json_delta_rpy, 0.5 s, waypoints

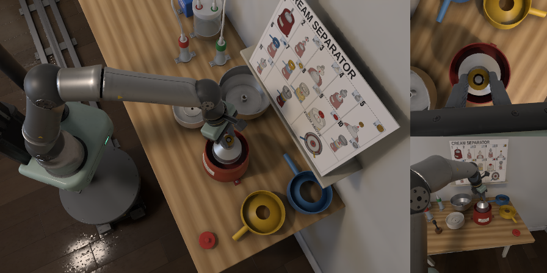R 600 167 996, 33 -9 -94, -23 -97 1, 31. Base. Camera 647 -172 1934, -11 33 -94, 95 31 -1

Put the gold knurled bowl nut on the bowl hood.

{"arm": {"position": {"x": 0.1, "y": 0.4, "z": -1.0}, "rotation": {"roll": 0.5, "pitch": 1.0, "yaw": 0.0}, "grip": 0.45}, "base": {"forward": -0.1, "left": 0.1, "turn_left": 0.0}}
